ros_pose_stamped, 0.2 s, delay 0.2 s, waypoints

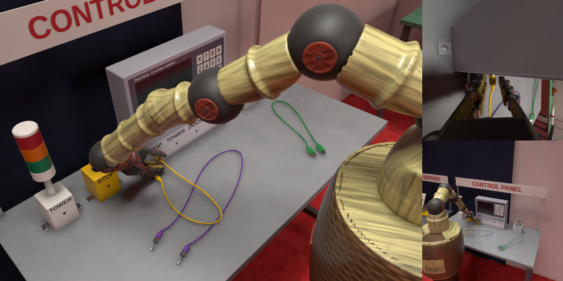R 724 -243 906, -11 -75 -65, -25 -61 75, 28. Base. Camera 222 555 1735, 28 -72 -63, -94 -35 -2
pose: {position: {x: 0.7236, y: -0.2426, z: 0.9062}, orientation: {x: 0.898, y: -0.138, z: 0.003, w: 0.417}}
gripper: {position: 0.0276}
base: {forward: 0.0000, left: 0.0000, turn_left: 0.000}

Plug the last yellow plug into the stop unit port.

pose: {position: {x: 0.7231, y: -0.2421, z: 0.9080}, orientation: {x: 0.899, y: -0.133, z: 0.004, w: 0.417}}
base: {forward: 0.0006, left: 0.0007, turn_left: 0.000}
